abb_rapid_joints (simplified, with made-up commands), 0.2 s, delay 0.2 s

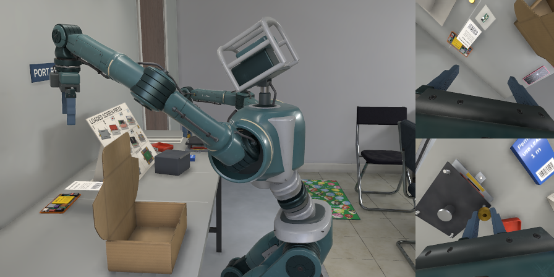R joints 105 58 -102 59 -84 94 -164, 527 -499 85, 1 0 -100, 26 97 0, 26. L joints 145 42 -126 62 -59 105 -120, 493 375 331, 12 -2 -99, -72 69 -10, 110. Torso joints 269. Base. Camera -230 1196 504, 35 -91 -23, -93 -35 -1
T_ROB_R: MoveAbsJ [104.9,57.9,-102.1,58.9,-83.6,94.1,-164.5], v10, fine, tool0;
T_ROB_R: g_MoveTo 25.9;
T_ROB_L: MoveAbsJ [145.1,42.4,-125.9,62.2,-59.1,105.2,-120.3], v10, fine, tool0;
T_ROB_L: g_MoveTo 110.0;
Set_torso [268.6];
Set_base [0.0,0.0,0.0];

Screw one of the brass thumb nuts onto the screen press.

T_ROB_R: MoveAbsJ [103.8,58.2,-102.1,59.3,-83.6,92.7,-164.3], v40, fine, tool0;
T_ROB_R: g_MoveTo 18.0;
Set_base [-0.1,0.1,0.0];
